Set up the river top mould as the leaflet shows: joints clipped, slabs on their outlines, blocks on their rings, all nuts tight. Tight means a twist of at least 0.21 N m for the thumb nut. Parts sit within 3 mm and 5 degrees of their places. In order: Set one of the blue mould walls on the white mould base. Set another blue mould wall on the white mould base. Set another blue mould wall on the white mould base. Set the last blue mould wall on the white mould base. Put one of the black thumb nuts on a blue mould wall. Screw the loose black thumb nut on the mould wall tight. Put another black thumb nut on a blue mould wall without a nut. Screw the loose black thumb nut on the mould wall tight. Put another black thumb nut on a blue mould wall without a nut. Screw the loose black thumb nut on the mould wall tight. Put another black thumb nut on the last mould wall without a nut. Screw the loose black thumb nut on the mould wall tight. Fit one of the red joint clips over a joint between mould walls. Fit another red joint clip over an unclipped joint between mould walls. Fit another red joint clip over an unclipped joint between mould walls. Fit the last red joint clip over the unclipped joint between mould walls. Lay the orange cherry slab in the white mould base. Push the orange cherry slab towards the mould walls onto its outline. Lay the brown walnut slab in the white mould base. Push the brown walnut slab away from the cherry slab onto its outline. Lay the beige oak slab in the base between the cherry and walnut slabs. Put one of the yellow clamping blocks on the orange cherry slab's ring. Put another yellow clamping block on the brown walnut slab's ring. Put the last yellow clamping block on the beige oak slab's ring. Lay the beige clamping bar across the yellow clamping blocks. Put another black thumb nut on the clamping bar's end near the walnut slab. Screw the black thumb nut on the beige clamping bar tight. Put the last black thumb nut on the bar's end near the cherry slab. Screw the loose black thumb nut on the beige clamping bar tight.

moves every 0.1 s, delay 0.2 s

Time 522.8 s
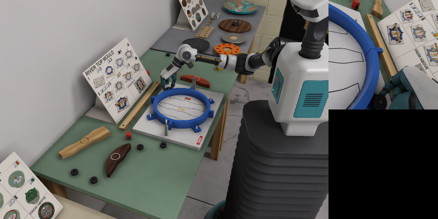C538 R503728594500600500407500462014t514526625i515566626m506545570r490542562l479541556e601685582

Rt492499500i507501500
Rt486504500i513496500
Rt485507500i514493500
Rt491509499i509492499
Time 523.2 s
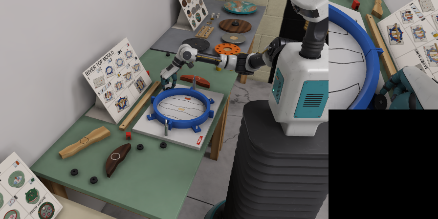C538 R503728594500600500407500462018t510524625i520569626m506545570r490542562l479541556e601685582

Rt499510500i501491499
Rt507512499i495488497
Rt510512499i493487497
Rt511507499i494490497
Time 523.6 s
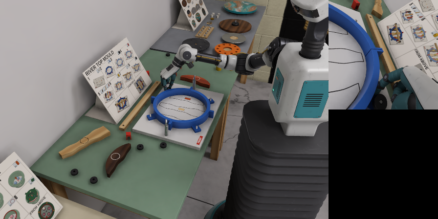C538 R503728594500600500407501462003t500534625i530559626m506545570r490542562l479541556e601685582

Rt511507499i494491497
Rt512507499i494491496
R501499499t511508498i493491496
Rt512509497i493491496
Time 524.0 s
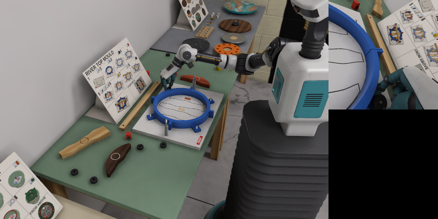C538 R503728594500600500407500462005t502533625i528560626m506545570r490542562l479541556e601685582

Rt512510497i493490496
Rt512511497i494489496
Rt510513496i495488496
Rt509513496
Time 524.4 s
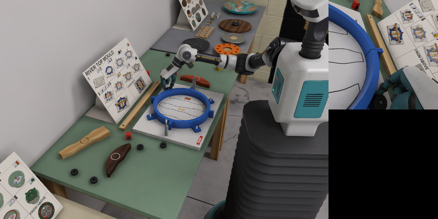C538 R503728594500600500407500462011t510528625i519565626m506545570r490542562l479541556e601685582

Rt503499500i498501500
Rt501496500i500504500
Rt499496500i501504500
Rt495498500i505502500
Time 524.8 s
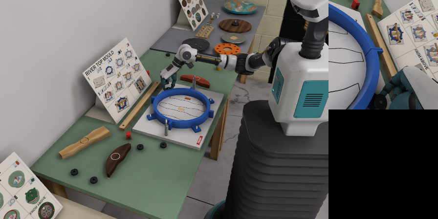C538 R503728594500600500407500462015t515526625i515567626m506545570r490542562l479541556e601685582

Rt489502500i511499500
Rt485506500i514495500
Rt487508500i512493500
Rt495509499i504491499
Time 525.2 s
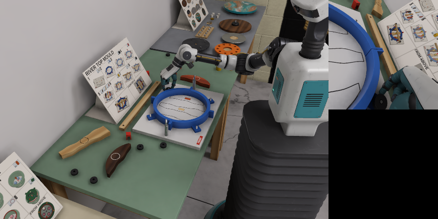C538 R503728594500600500407501462017t507525625i523568626m506545570r490542562l479541556e601685582

Rt505511499i497489498
Rt510513499i493487497
Rt511507500i494490498
Ri494491497
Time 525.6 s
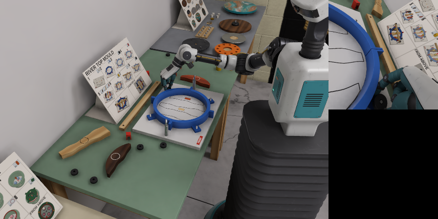C538 R503728594500600500407501462002t500535625i530559626m506545570r490542562l479541556e601686582

Rt511507499i494491496
Rt512508498i494491496
Rt512508497i493491496
Rt512509497i493490496
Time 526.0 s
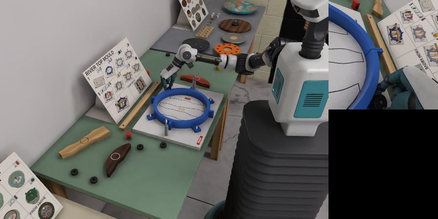C538 R503728594500600500407500462006t503532625i526561626m506545570r490542562l479541556e601685582

Rt512511497i493489496
Rt511512496i495488496
Rt510514496
Rt504500500i497500500
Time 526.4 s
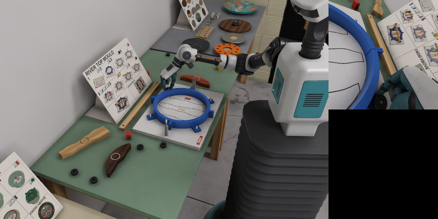C538 R503728594500600500407500462012t510528625i519565626m506545570r490542562l479541556e601686582

Rt502498500i499503500
Rt501496500i499504500
Rt498498499i503503499
Rt492500500i509500500
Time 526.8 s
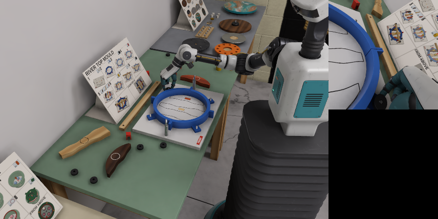C538 R503728594500600500407500462016t514525625i515568626m506545570r490542562l479541556e601685582

Rt486505500i514496500
Rt485508500i513493500
Rt491509499i507492499
Rt501510499i500490498
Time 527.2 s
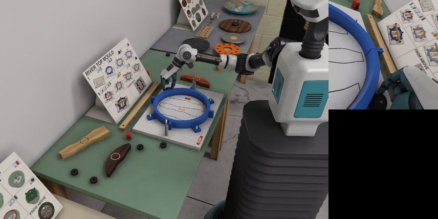C538 R503728594500600500407501462013t501527625i529566626m506545570r490542562l479541556e601685582

Rt509512499i495488497
Rt510512499i493487497
Rt511507500i493490498
Rt511507499
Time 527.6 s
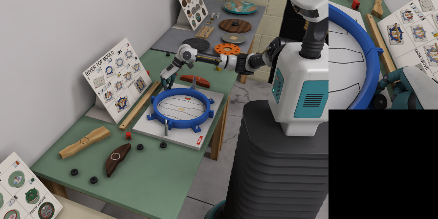C538 R503728594500600500407501462003t500534624i530560625m506545570r490542562l479541556e601685582

Rt512507498i494491496
Rt512508498i493491496
Rt513509498i493490496
Rt513511497i493490496
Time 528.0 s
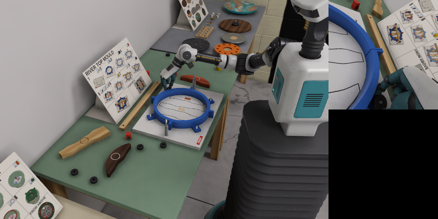C538 R503728594500600500407500462006t503531624i527561626m506545570r490542562l479541556e601685582

Rt512512497i494489496
Rt511513496
Rt509514496i498487496
Rt503499499i498501499
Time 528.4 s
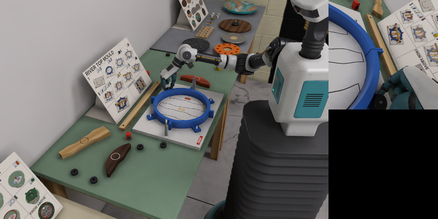C538 R503728594500600500407500462013t510527625i517566626m506545570r490542562l479541556e601685582

Rt502496500i499504500
Rt500496500i502503500
Rt494499500i506501500
Rt488503500i512497500
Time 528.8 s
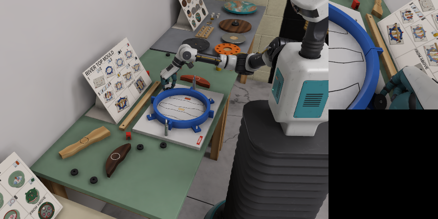C538 R503728594500600500407500462017t514525625i515569626m507545570r490542562l479541556e601685582

Rt485507500i514494500
Rt489508500i511492500
Rt497509500i503491499
Rt506512499i496489498
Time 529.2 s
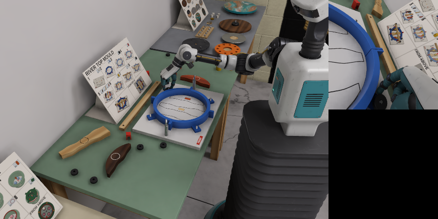C538 R503728594500600500407501462012t501527625i529565626m506545570r490542562l479541556e601685582

Rt510513498i492487496
Rt511508499i493490497
Rt512507500
Rt512508499i494490496
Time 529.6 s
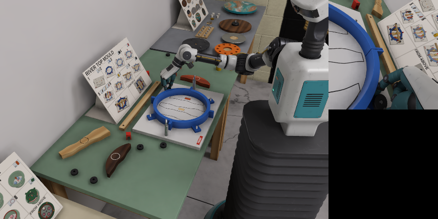C538 R503728594500600500407500462004t500533624i529561626m506545570r490542562l479541556e601686582

Rt512509498i494490496
Rt512510497i493490496
Rt512510497i493489496
Rt511512497i494488496
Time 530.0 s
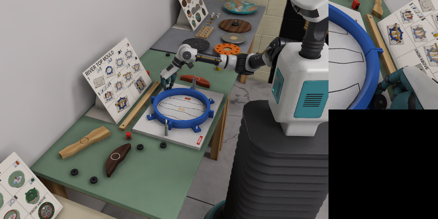C538 R503728594500600500407500462008t505530625i525563626m506545570r490542562l479541556e601685582

Rt510513496i495487496
hold
Rt502500499i497500499
Rt500497499i499503499
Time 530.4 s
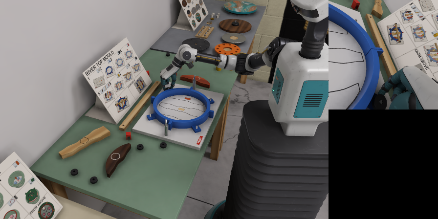C538 R503728594500600500407500462012t514528625i516565626m506545570r490542562l479541556e601686582

Rt500496500i500504500
Rt496497500i504502500
Rt490500500i510499500
Rt485505500i514495500
